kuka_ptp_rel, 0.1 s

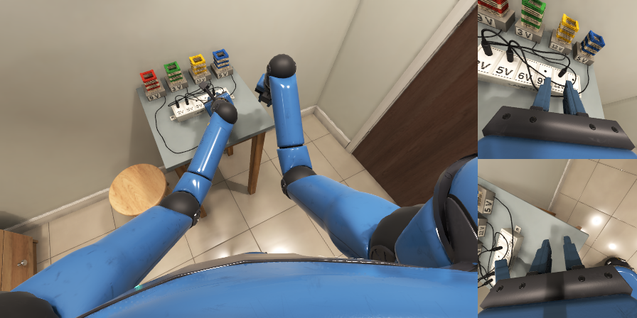R joints 1 31 93 0 -100 -142, 673 -230 907, 41 -1 -91, -58 -77 -25, 26. L joints -30 34 65 -40 -52 -117, 750 -43 878, 86 8 -50, 23 -94 24, 26. Torso joints 592. Camera 96 -13 1501, 50 -10 -86, -19 -98 0

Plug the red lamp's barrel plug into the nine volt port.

L: PTP_REL {A1 -0.05, A2 0.20, A3 2.04, A4 2.67, A5 -4.92, A6 2.85}
